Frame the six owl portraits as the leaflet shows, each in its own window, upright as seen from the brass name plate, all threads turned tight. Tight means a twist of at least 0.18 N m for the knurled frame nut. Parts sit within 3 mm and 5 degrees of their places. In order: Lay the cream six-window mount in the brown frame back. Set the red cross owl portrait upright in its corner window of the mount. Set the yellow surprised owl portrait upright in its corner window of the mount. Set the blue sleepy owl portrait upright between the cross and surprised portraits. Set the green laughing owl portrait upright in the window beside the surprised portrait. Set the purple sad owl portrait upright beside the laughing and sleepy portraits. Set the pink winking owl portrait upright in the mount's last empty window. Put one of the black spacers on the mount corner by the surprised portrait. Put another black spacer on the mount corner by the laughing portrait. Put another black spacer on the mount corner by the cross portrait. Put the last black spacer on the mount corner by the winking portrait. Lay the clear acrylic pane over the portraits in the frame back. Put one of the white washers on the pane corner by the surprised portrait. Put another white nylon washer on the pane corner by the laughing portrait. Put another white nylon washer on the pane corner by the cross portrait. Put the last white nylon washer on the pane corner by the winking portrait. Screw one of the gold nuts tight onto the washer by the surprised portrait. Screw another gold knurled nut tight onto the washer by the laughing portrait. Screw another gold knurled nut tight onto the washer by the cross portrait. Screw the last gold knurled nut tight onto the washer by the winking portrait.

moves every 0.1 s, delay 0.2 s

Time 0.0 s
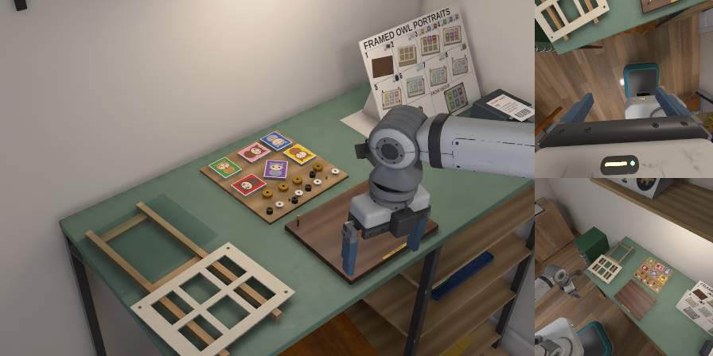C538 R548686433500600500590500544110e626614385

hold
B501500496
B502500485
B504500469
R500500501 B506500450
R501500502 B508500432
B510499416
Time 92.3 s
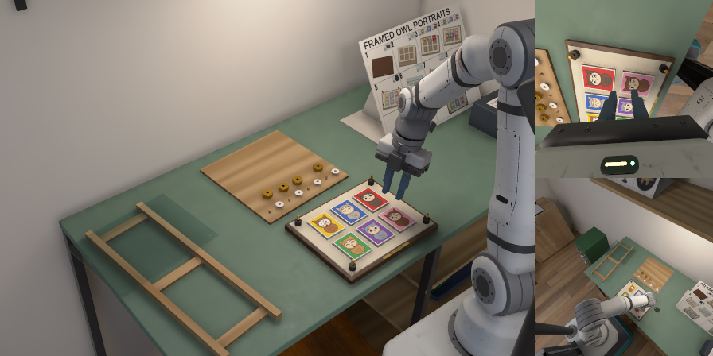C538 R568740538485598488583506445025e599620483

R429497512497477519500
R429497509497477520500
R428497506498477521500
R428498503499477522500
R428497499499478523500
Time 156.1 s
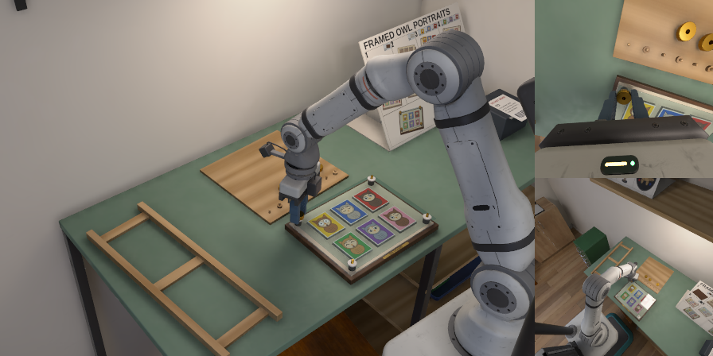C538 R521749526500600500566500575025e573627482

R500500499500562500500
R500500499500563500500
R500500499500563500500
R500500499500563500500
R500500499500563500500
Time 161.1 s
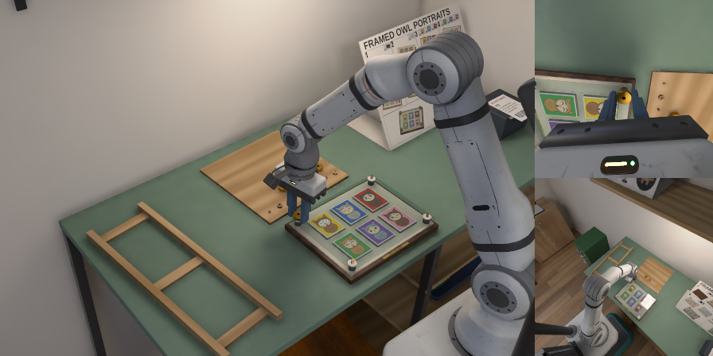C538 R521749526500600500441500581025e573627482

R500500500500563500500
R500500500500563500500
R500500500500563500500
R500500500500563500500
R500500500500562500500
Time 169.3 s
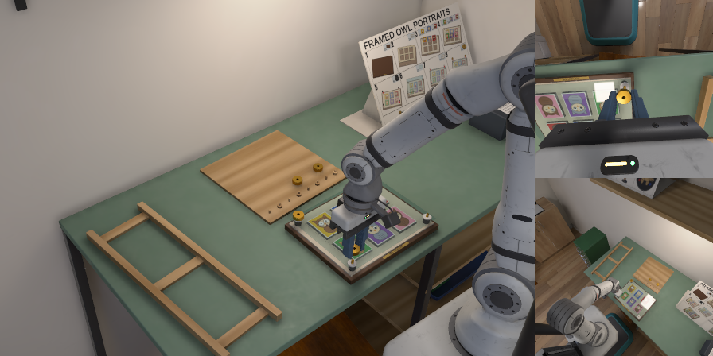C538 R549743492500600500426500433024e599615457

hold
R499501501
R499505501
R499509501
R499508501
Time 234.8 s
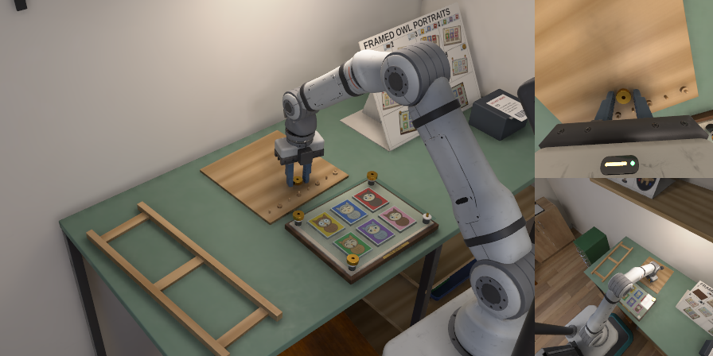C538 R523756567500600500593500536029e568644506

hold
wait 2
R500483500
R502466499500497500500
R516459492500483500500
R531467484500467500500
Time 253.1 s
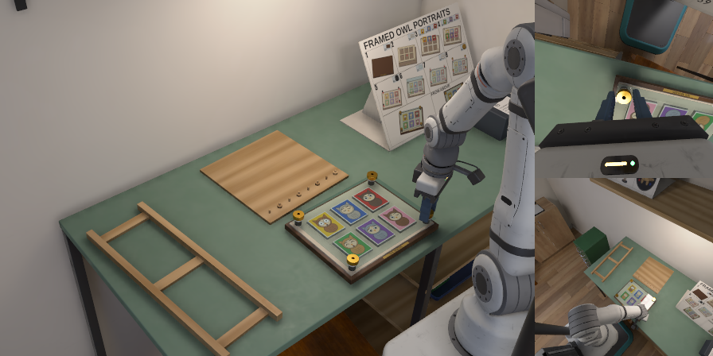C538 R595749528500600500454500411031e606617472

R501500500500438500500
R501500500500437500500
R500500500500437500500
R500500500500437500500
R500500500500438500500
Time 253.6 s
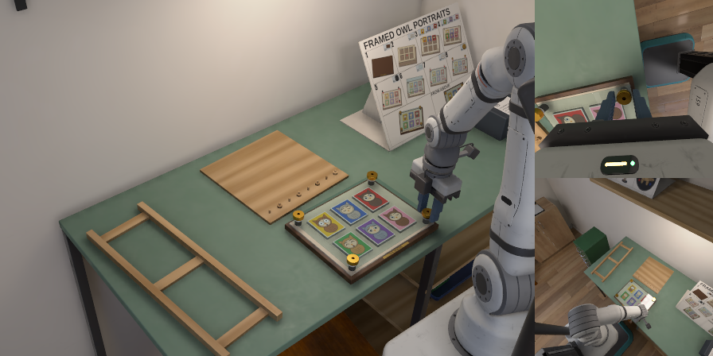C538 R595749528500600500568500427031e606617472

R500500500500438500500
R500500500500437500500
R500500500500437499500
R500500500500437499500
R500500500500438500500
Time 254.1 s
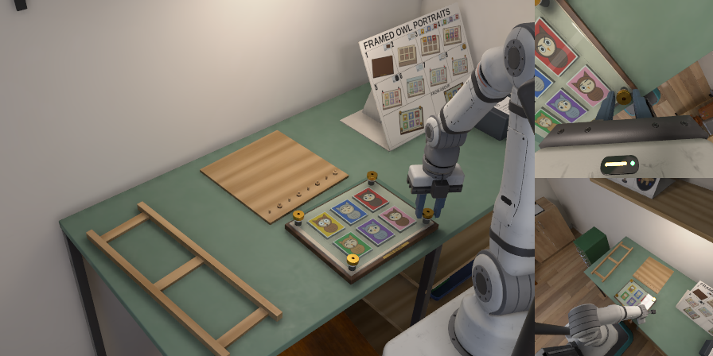C538 R595749528500600500598500519031e606617472

R500500500500438500500
R500499500500437500500
R500499500500437500500
R500500500500438500500
R500500500500438500500
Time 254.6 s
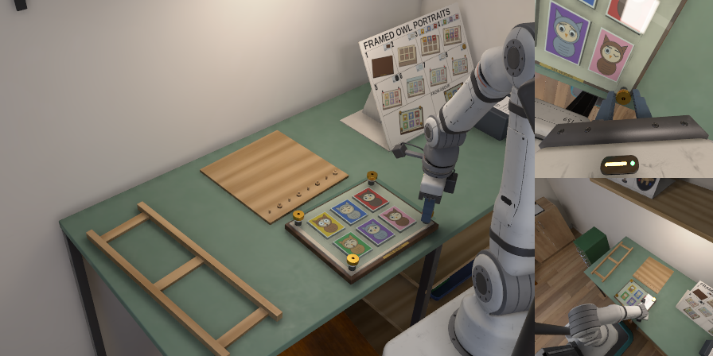C538 R595749528500600500515500599031e606617473

R500500499500437500500
R500500500500437500500
R500500500500437500500
R500500500500437500500
R500500500500442500482
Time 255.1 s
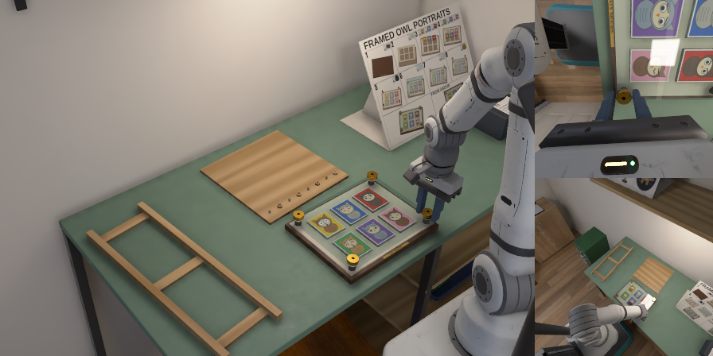C538 R595749528500600500417500556031e606617473

R500500500500463500500
R500500500500485501500
hold
hold
hold
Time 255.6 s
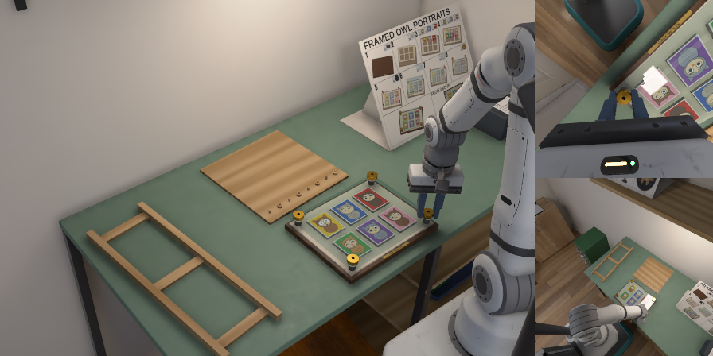C538 R595749528500600500400500503024e606617473

R500499500500525500500
R500499500500550500500
R500499500500562500500
R500499500500562500500
R500499500500563500500
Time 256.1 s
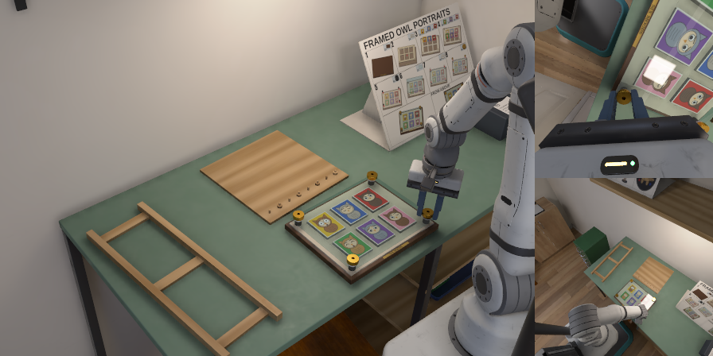C538 R595749528500600500417500556024e606617473

R500499500500563500500
R500499500500563500500
R500499500500562500500
R500499500500562500500
R500499501500563500500
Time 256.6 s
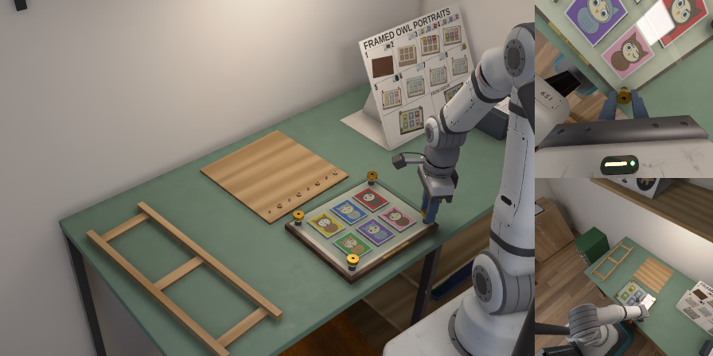C538 R595749528500600500515500599024e606617472

R500499501500563500500
R500499501500563500500
R500499501500563500500
R500499501500562500500
R500499501500562500500
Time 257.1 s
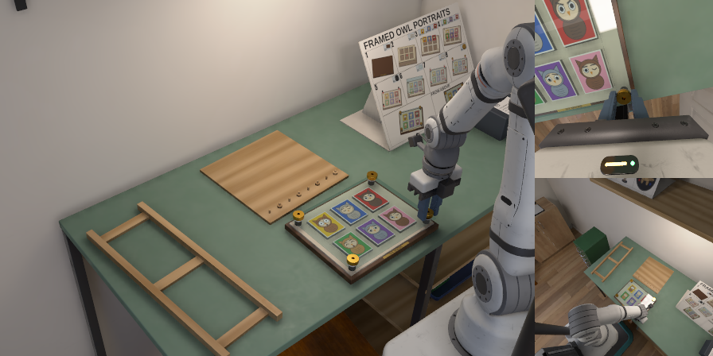C538 R595749528500600500596500529024e606617472

R500499501500563500500
R500499501500563500500
R500499501500563500500
R500499501500563500500
R500499501500562500500
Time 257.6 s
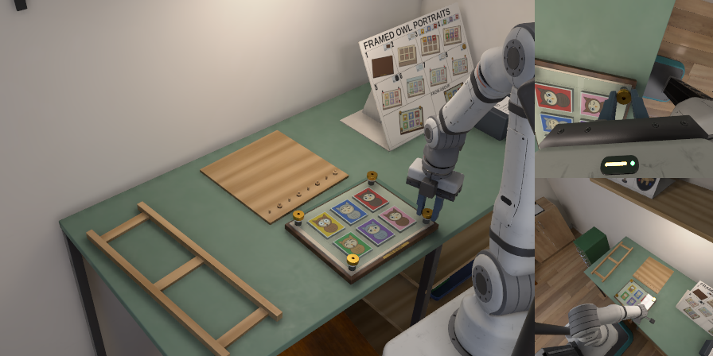C538 R595749528500600500568500427024e606617473

R500499501500562500500
R500499501500563500500
R500499500500563500500
R500499500500559500510
R500499500500538500507
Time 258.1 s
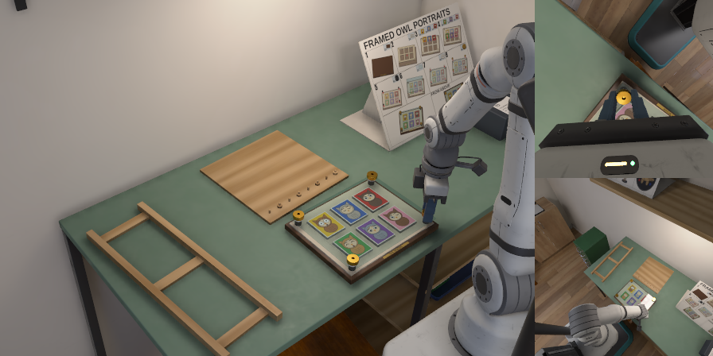C538 R595749528500600500464500407024e606617473

hold
hold
R500500500500496500500
R500500500500475500500
R500500500500452500500
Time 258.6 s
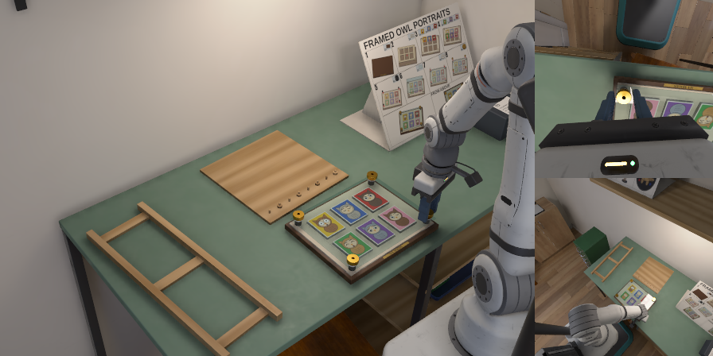C538 R595749528500600500437500423031e606617473

R500500500500440500500
R501500500500438500500
R501500500500438500500
R500500500500437500500
R500500500500437500500
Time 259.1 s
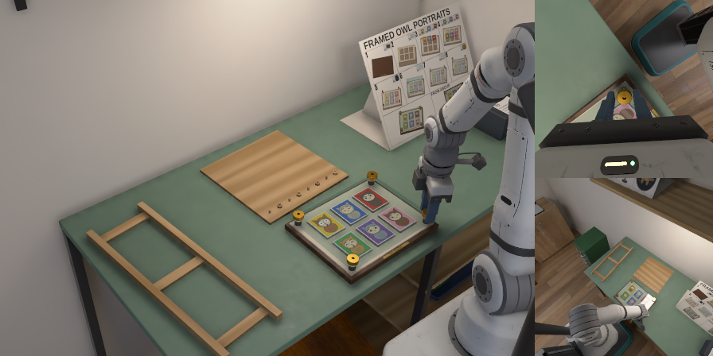C538 R595749528500600500530500404031e606617473

R500500500500437500500
R500500500500438500500
R500500500500438500500
R500500500500437500500
R500500500500437500500
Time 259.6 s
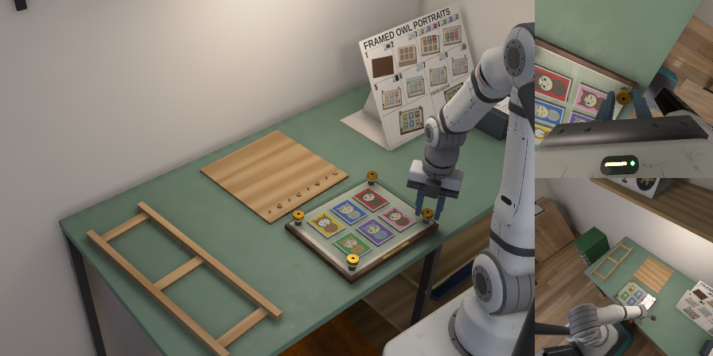C538 R595749528500600500599500485031e606617473

R500499500500437500500
R500499500500438500500
R500500500500438500500
R500500500500437499500
R500500500501437500500
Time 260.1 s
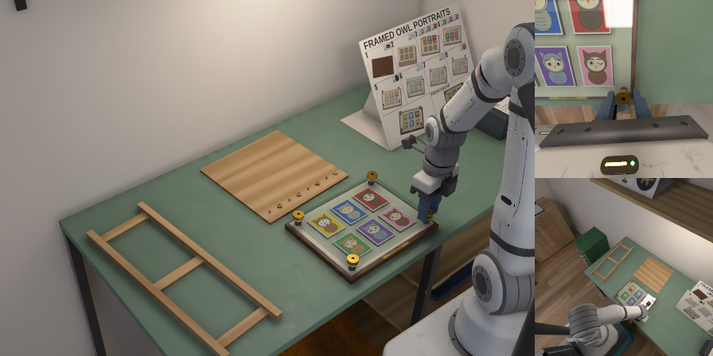C538 R595749528500600500556500583031e606617473

R500500499500437500500
R501500499500438500500
R500500500500438500500
R500500500500438500500
R500500500501437500500
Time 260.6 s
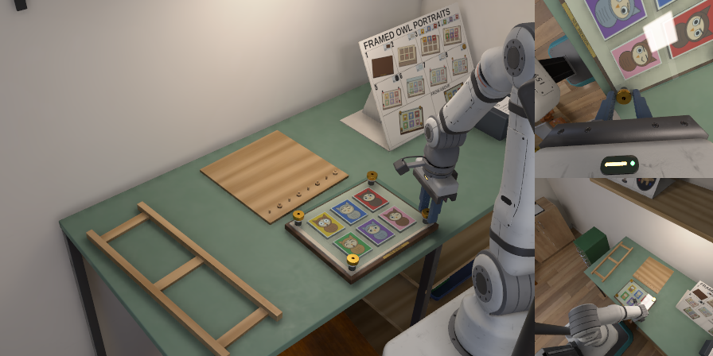C538 R595749528500600500450500587031e606617473

R500499500501437500500
R500499500500441500482
R500500500500462500500
R500500500500485500500
R500500500
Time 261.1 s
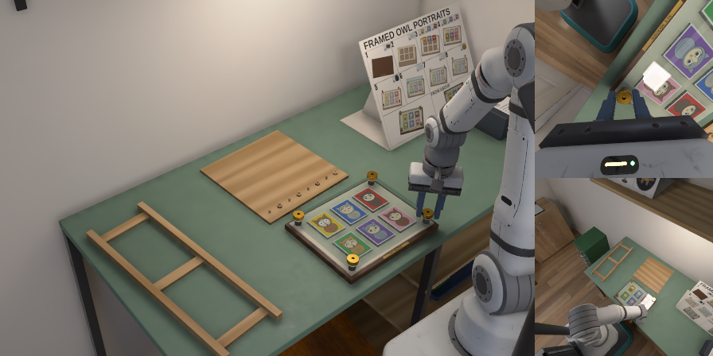C538 R595749528500600500400500506025e606617472

R500500500500505500500
R500500500500525500500
R500500500500548500500
R500500500500560500500
R500500500500562500500
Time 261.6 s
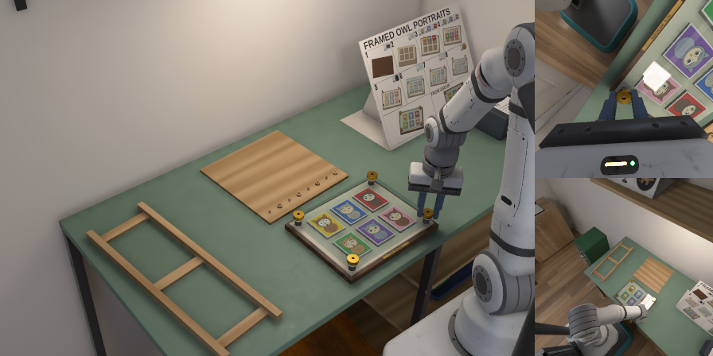C538 R595749528500600500403500526024e606617472

R500500500500562500500
R500500500500563500500
R500500500500563500500
R500500500500563501500
R500500500500563501500
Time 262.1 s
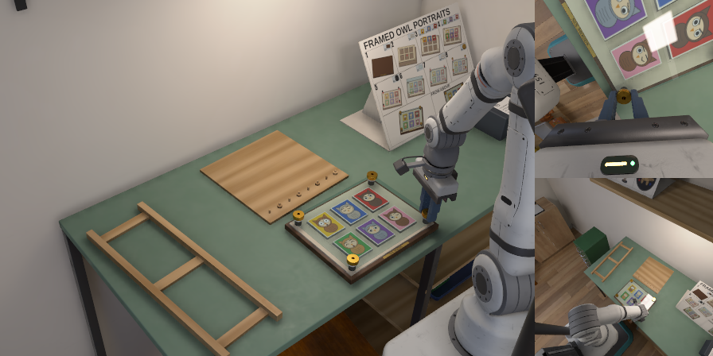C538 R595749528500600500492500600024e606617472

R500500500500563500500
R500500500500562500500
R500500501500562500500
R500500501500563500500
R500500501500563500500
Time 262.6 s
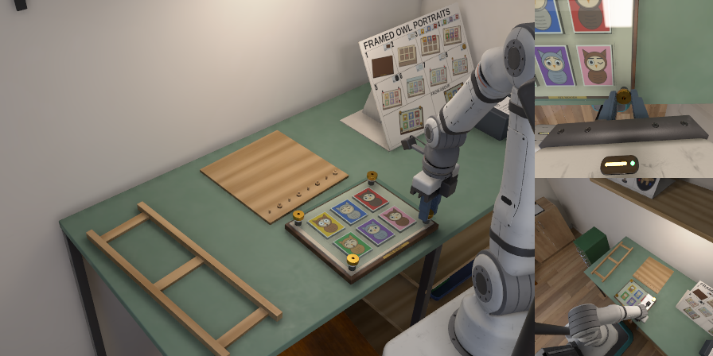C538 R595749528500600500586500551024e606617472

R500500501500563500500
R500500501500562500500
R500500501500562500500
R500500501500563500500
R500500501500563500500
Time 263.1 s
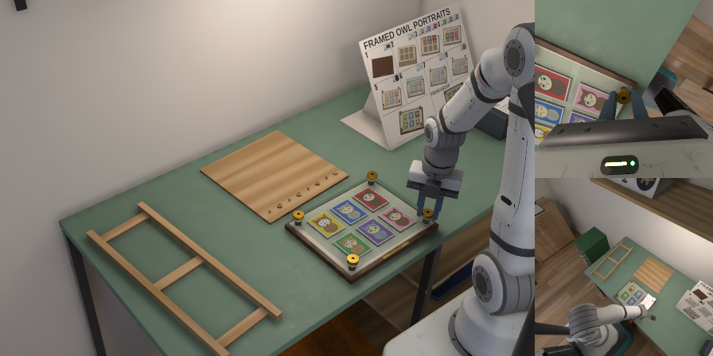C538 R595749528500600500583500444024e606617473

R500500501500563500500
R500500501500563500500
R500500500500564500500
R500500500501564500500
R500500500501560500500
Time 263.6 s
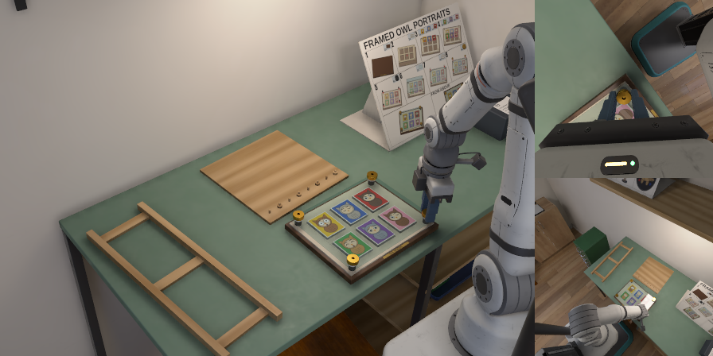C538 R595749528500600500498500400025e606617473

R500500500500539501500
R500500500500517501500
R500500500500504500500
hold
hold
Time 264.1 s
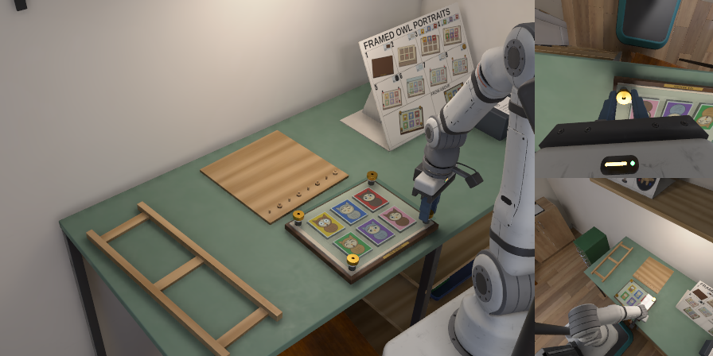C538 R595749528500600500435500424024e606617473

R500500500500524500500
R500500500500545500500
R500500500500537500500
R500500500500516500500
hold
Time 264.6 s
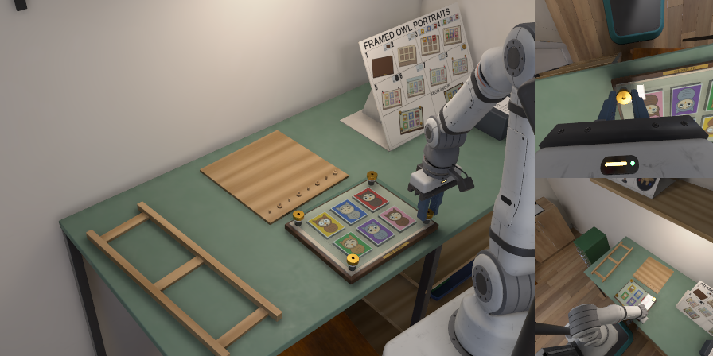C538 R595749528500600500410500456025e606617473

hold
R500500500500501500510
R500500500500500500506
R500500500500500500500
hold
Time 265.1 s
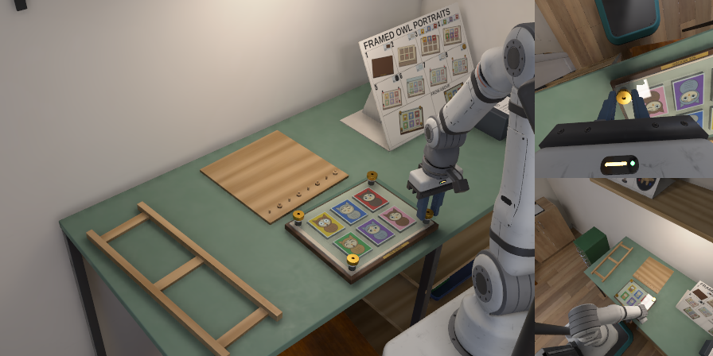C538 R595749528500600500409500459034e606617473

R500500500500497500500
R500500500500481500500
R500500500500464500500
R500500500500455500500
R500500500500454500500
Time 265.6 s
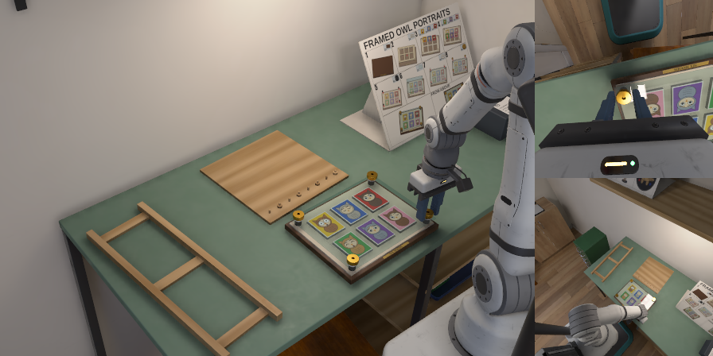C538 R595749528500600500422500437030e606617473

R500500500500453500500
R500500500500453500500
R500499500500453500500
R500499500500456500482
R500500500500472500500
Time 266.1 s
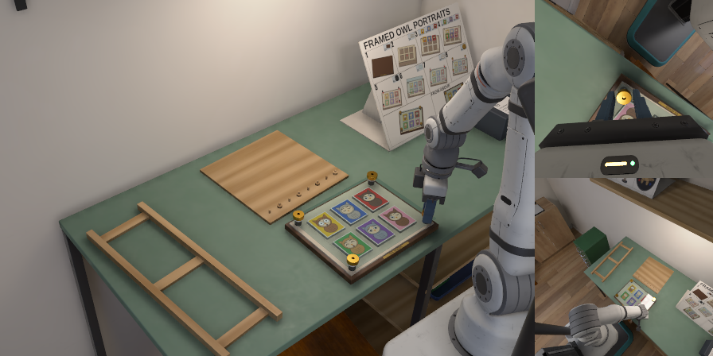C538 R595749528500600500495500400030e606617473

R500500500500489500500
hold
R500500500500504500500
R500500500500525500500
R500500500500543500500
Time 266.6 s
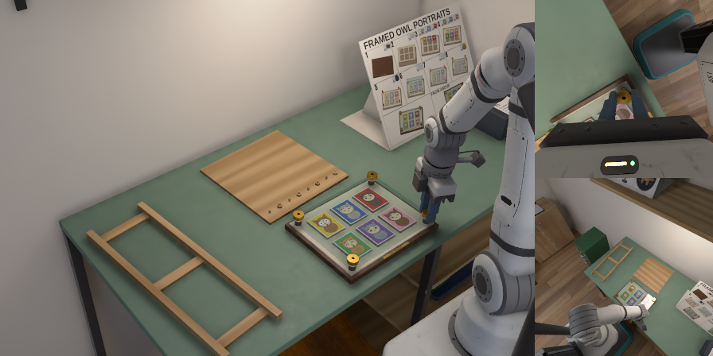C538 R595749528500600500519500402024e606617473

R500500500500536500500
hold
hold
R500500500500501500500
R500500500500505500500
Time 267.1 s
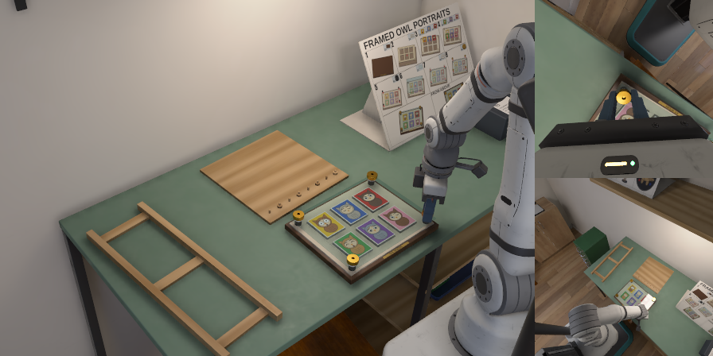C538 R595749528500600500478500403024e606617473

R500500500500524500500
R500500500500541500500
R501500500500533500500
R501500500500515500500
hold
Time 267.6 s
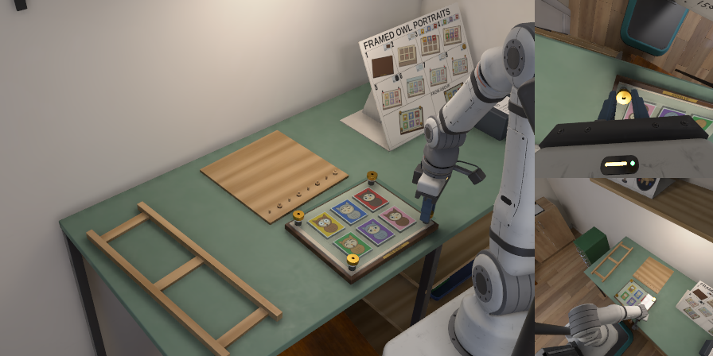C538 R595749528500600500442500418025e606617473

hold
R500500500500500500510
R500500500500500500508
hold
hold
R500497500
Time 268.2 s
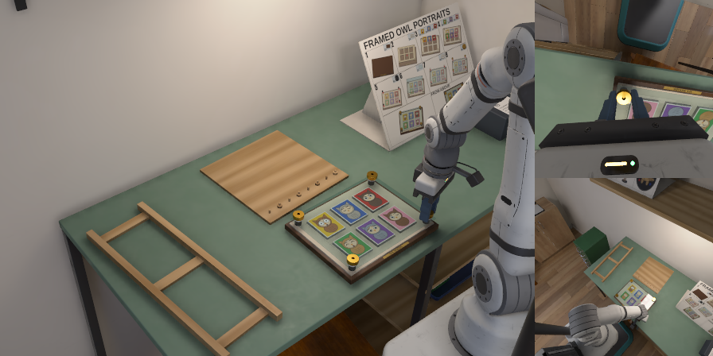C538 R595749528500600500440500420031e606617473

R499483500500498500500
R497468500500494500518
R491461499500478500500
R483463498500460500500
R478469498500449500500
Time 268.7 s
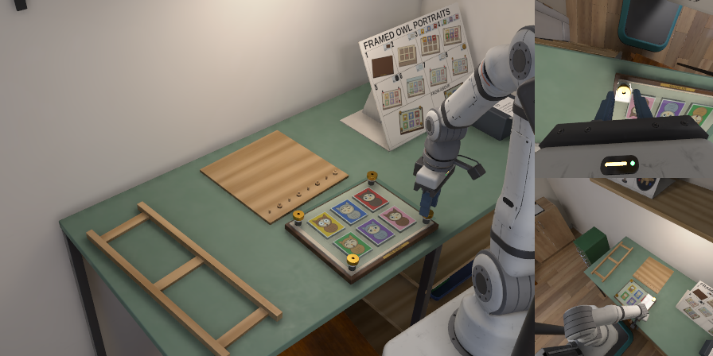C538 R594740528500600500445500416033e608615463

R477473497500446500500
R477476497500446500500
R477477497500446500500
R477477498500446500500
R478477497499446500500
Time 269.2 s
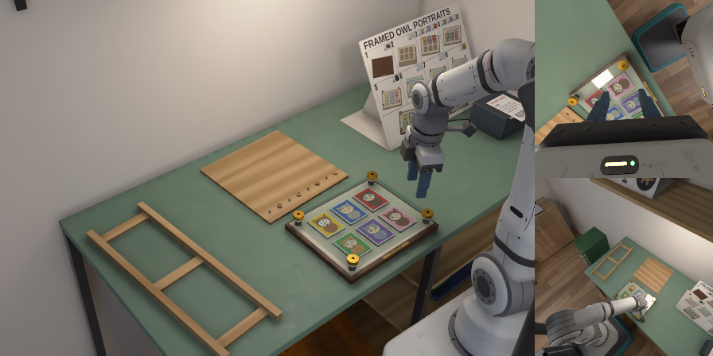C538 R583725527500600500533500406050e609614455

R478477497499446500500
R477477498500446500500
R477476498500446500500
R477476497500446500500
R478477497500447500500
